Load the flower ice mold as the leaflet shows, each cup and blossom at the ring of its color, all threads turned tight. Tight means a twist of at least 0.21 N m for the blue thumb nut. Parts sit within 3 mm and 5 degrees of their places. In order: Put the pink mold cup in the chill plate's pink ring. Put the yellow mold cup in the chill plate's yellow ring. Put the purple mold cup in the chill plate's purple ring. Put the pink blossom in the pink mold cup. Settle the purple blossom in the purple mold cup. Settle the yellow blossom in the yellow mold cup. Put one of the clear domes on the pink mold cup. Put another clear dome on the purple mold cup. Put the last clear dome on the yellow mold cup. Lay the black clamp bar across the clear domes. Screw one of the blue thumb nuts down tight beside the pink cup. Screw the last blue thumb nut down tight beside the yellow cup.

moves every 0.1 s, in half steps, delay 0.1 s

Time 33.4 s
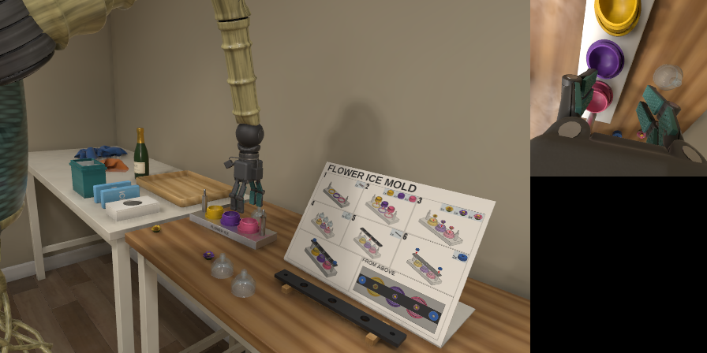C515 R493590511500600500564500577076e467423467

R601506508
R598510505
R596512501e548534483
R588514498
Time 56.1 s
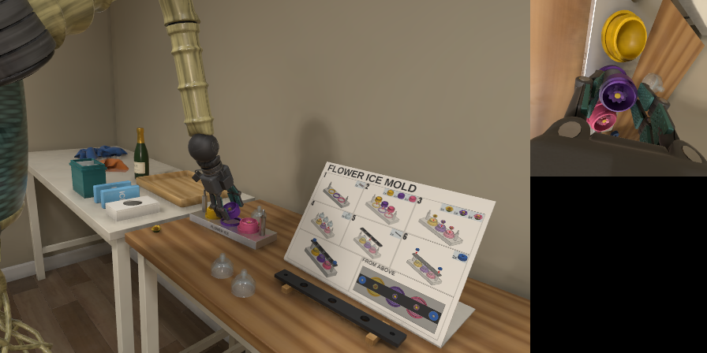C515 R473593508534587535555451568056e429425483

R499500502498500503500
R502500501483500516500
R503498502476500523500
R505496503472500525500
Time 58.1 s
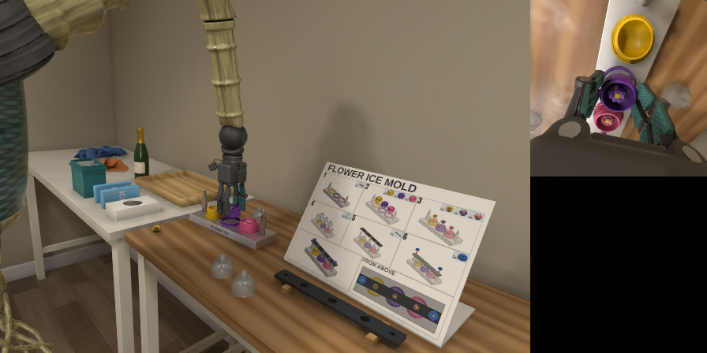C515 R475592509500600500564500577056e457422472

R498520499501500498500
R498524499
R499522502
R499518502
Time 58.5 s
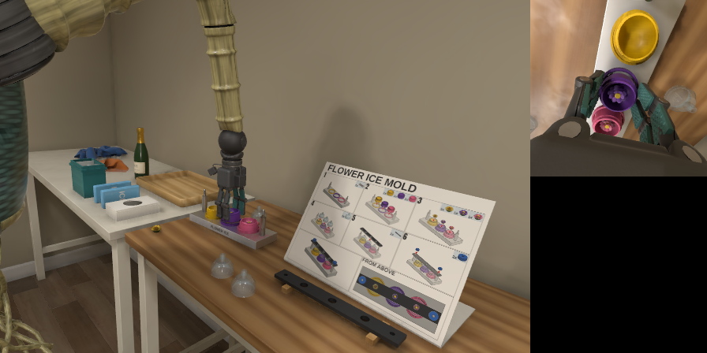C515 R475596509501600500564499577056e457425473

R500514500
R500508500
R500504500
hold
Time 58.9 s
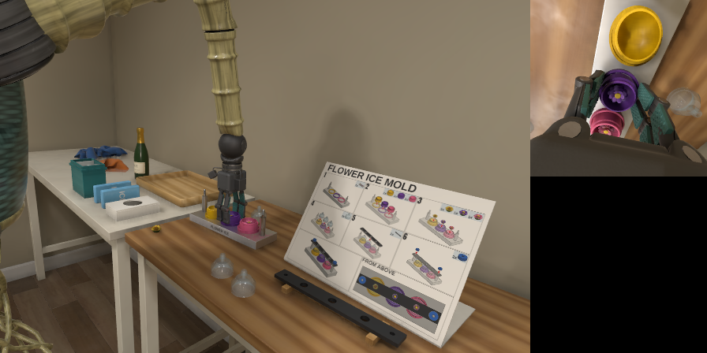C515 R475599509501600500564499577056e457427474

hold
R500500500
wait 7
R500500500500500500520
hold
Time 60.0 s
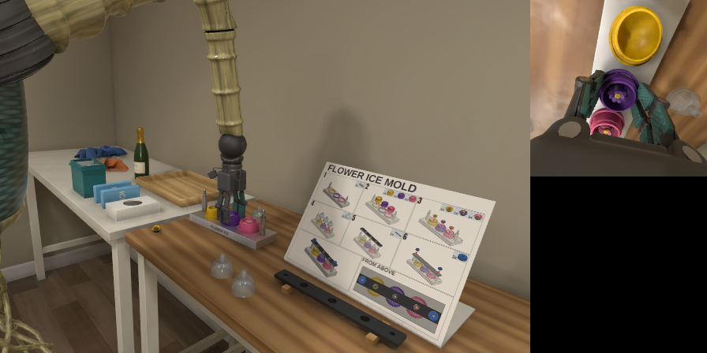C515 R475599509501600500564499577062e457427474

hold
hold
hold
Re510500495
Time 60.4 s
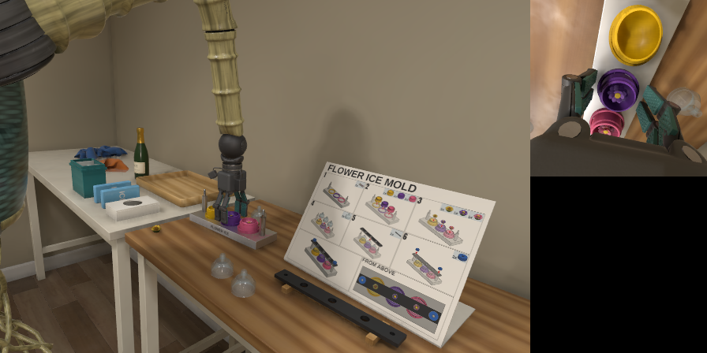C515 R475599509501600500564499577076e457427474

Re521500489
Re527500486
Re528500485
Re528502485
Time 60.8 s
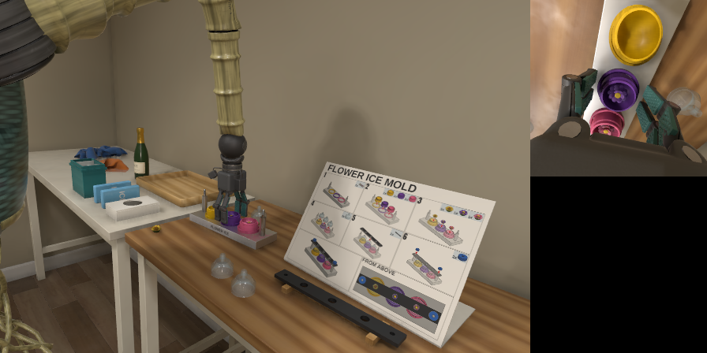C515 R475599509501600500564499577076e463428472

Re528502485
Re528502485
Re531504484
Re532504482
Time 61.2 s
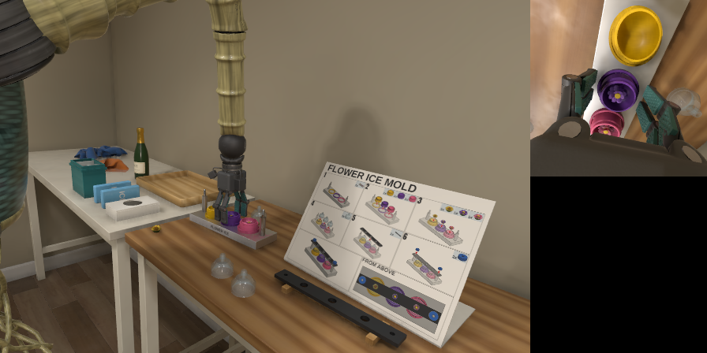C515 R475599509501600500564499577076e469428469

Re533506481
Re534506479
Re541508476
Re541510476
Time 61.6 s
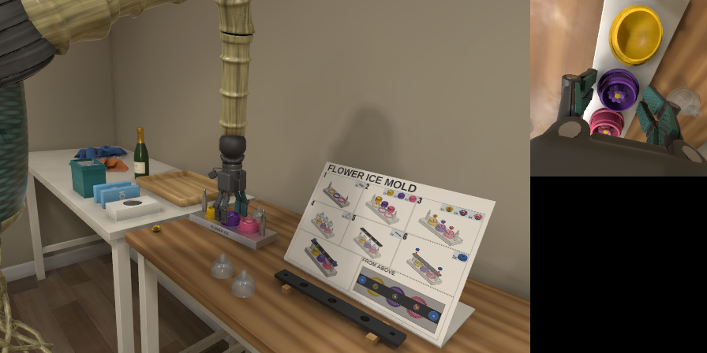C515 R475599509501600500564499577076e476430464

Re542512474
R498500499e546514472
R498500499e550518470
Re552522466
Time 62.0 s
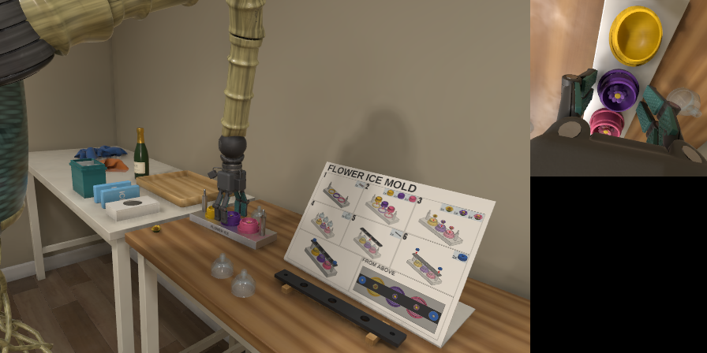C515 R475599509501600500564499577076e483432460

Re555526461
R500496500e552524462
R498486499e532508471
R496476500
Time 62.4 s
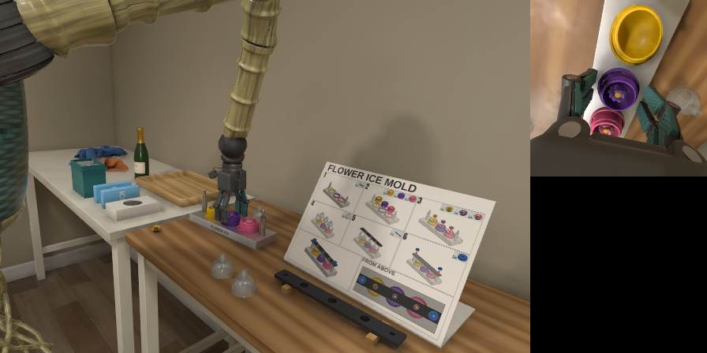C515 R475598509501600500564499577076e495437451

R489468498
R477464495
R457468490
R437476487
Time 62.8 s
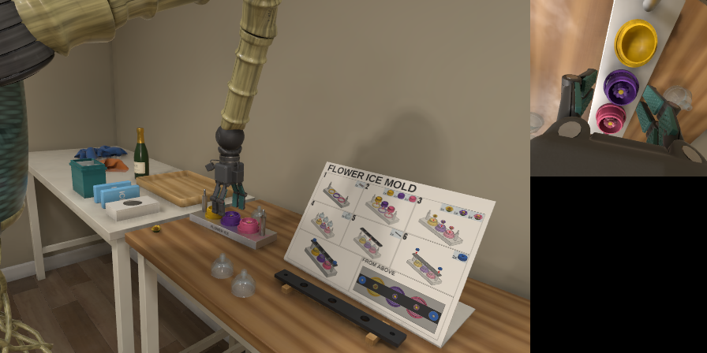C515 R470591508501600500564499577076e492430450

R418488484e450472530
R402500484499500502500e438478544
R395510484e422482557
R396514485e413486561
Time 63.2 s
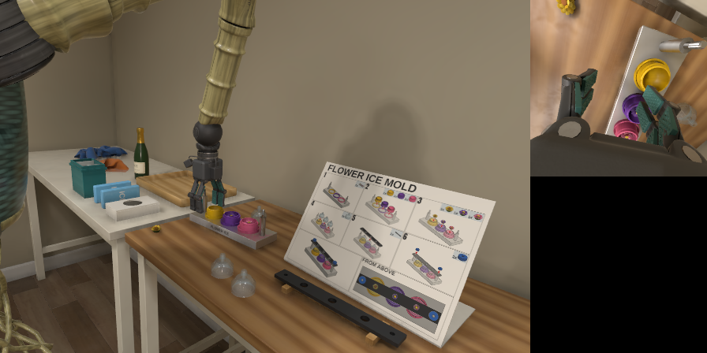C515 R451590505501600500564499577076e478425460

R395514487e407488558
R397510488
R405508490
R414508491
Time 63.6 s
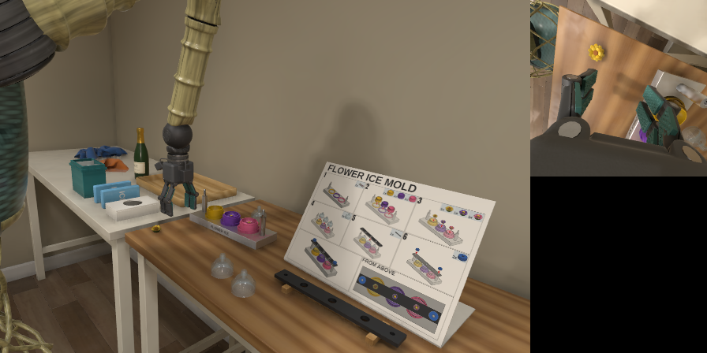C515 R430593502501600500564499577076e456422472

R426512494
R439514495
R454518498499500502500e457514523
R468518499e475516517
